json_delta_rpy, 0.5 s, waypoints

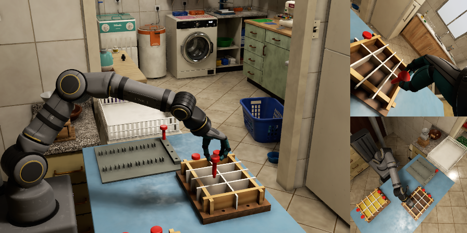R 611 -77 184, 0 0 -100, 100 -2 0, 25, tips 13 20 104, 20 59 105, 5 57 105. Base. Camera 190 -1015 752, 28 88 -39, 95 -31 -2

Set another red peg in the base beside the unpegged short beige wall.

{"arm": {"position": {"x": 5.3, "y": -64.0, "z": -47.6}, "rotation": {"roll": -0.1, "pitch": -0.4, "yaw": 0.0}, "grip": 0.13, "thumb": {"thumb_x": 0.8, "thumb_y": 12.8, "thumb_z": -2.6}, "index": {"index_x": -0.9, "index_y": -6.8, "index_z": -1.4}, "middle": {"middle_x": -0.1, "middle_y": -5.6, "middle_z": -1.9}}, "base": {"forward": 0.0, "left": -0.1, "turn_left": 0.0}}
